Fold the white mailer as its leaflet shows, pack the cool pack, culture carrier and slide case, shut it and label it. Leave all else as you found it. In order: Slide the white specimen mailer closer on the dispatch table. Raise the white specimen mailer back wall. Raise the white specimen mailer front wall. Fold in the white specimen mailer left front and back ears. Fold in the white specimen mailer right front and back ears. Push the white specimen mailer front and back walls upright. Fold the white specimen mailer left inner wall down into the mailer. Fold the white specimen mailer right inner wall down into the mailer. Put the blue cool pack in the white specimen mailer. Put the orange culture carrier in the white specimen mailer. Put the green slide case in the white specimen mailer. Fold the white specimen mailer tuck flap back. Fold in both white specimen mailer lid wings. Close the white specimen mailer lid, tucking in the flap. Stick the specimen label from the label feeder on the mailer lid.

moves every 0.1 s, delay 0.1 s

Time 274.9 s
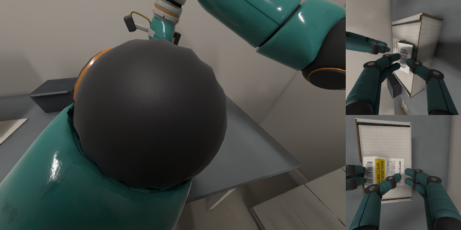C542 R486539336466594505473485595007t500487646i512511647m488510646e562511293 L489542311480553583512585449011t500515645i512486647m488486646e459544209 E486542

L500502500
hold
R501503500 L500502499
R501504500 L500502498
hold
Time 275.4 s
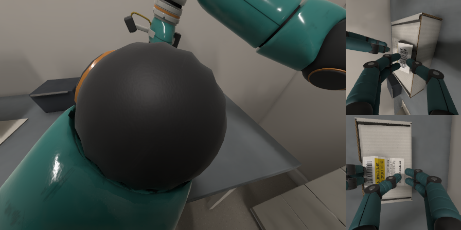C542 R486540336466594505473485595007t500487646i512511647m488511647e563511293 L489543311480553583512585449011t500515645i512486647m488486646e459544209 E486542

hold
R501501499
R509499498500500502500 L500497500502500501500
R518497497500499505500 L500491499506501501500
R523499497501499506500 L500488499510501502500e488502497
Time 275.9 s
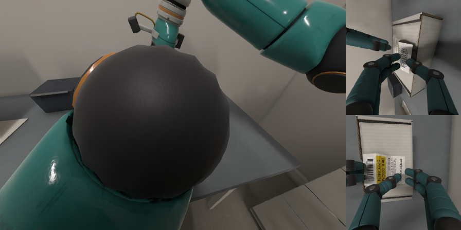C542 R489539335464593505473485595007t500487646i512511647m488511647e565512292 L489541310480551584511586451011t500515645i512486647m488486646e459544209 E486542

R523504498501499506500 L500488499512501503500
R521509500501499507500 L500487502514500503500
R518512501501499508500 L500488503515500503500
R511513501500499506500 L499489505516500503500
R503511501500499502500 L498490506515500503500
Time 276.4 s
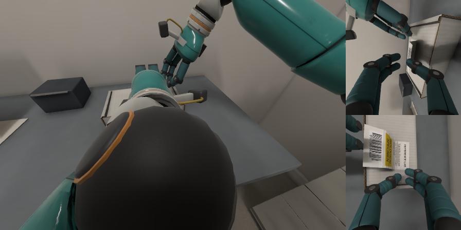C542 R500543335452588506474479594007t500487646i512511647m488511647e578518286 L488534311479527594506596474011t500515645i512486647m488486646e453545207 E486542

R499509500 L498491509514500503500
R499509500 L498492511512500503500
R500509500 L498493512508500502500
R501510499 L497495513505500501500
R501511500 L497497513e495498512
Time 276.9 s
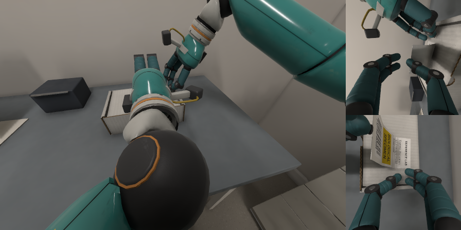C542 R500546335451587506473478594006t500488645i512511647m488511646e579520284 L487528317478505597501600495011t500515645i512486647m488486646e449545209 E486542

L497499512
L498500509500500500500
L499501506
L500501504
Rt500499501
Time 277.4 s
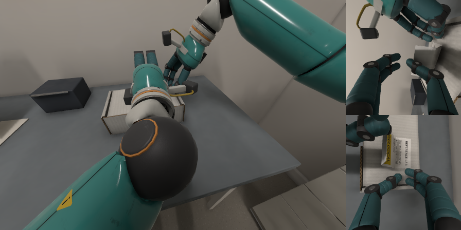C542 R500546335451587506473478594006t500488645i512511647m488512646e579520284 L486528322478504597501600496011t500515645i512486647m488486646e448544214 E486542

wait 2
Rt500498501
hold
Rm500499502 L500498502
L500498503
hold
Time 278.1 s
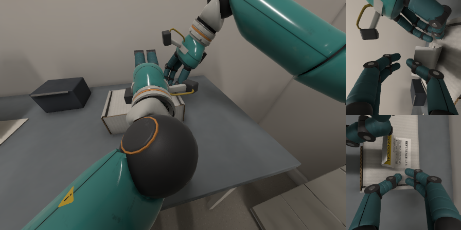C542 R500546336451587506473478594006t500488645i512511647m488511646e579520284 L486528322478504597501600496011t500515645i512486647m488486646e448544214 E486542

hold
R501503498t500497501i500502500m500502502
R501495497497500499500t500487501i500510500m500512502
R502489494492501502500t500488500m500513500
R503483491488502506500t500493499m500510499
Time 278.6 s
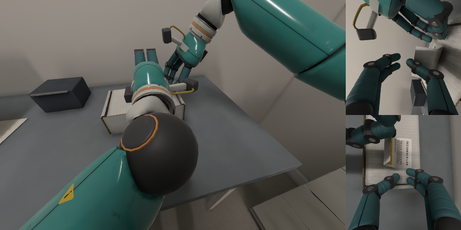C542 R500544334451587504473481594019t500480646i512516647m488516648e579520284 L486528322478504597501600496011t500515645i512486647m488486646e448544214 E486542

R504483489485503507500t500499499m500503499
R503485489485502506500
R498487490490501504500t500501500
R492490490495501502500m500499499
R488495491
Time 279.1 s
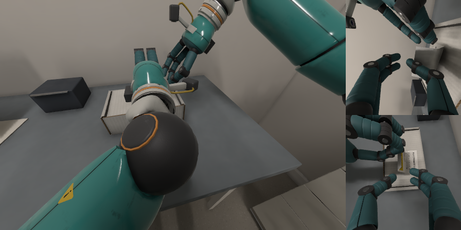C542 R500535328443581487478500598028t500477645i512521647m488522647e579519285 L486527322478504597501600496011t500515645i512486647m488486646e448544214 E486542

R487501494
R487504496
R488504497
R492502498
hold
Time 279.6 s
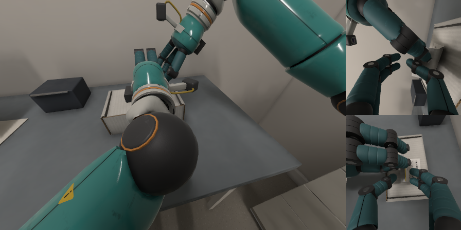C542 R494536326443581487479501598027t500477645i512521647m488521646e575520285 L486527322478504597501600496011t500515645i512486647m488486646e448544214 E486542

R500501500
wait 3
R500500500
hold
R500499501
hold
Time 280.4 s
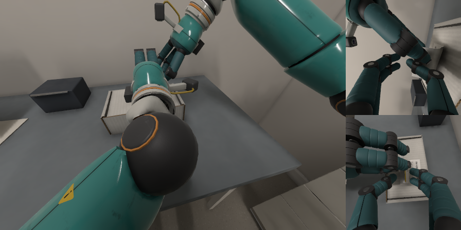C542 R493536325442581487479500598027t500477645i512521647m488521646e574520285 L486528322478504597501600496011t500515645i512486647m488486646e448544214 E486542

hold
hold
Rt500505500i500495500m500496500 L499500499t500498499i500502499m500501499
L498500497t500493497i500506498m500506498
Rt500505500i500495500m500496500 L498499493t500498499i500502499m500501499
R500501499t500505500i500495500m500496500 L497498487t500493497i500506498m500506498
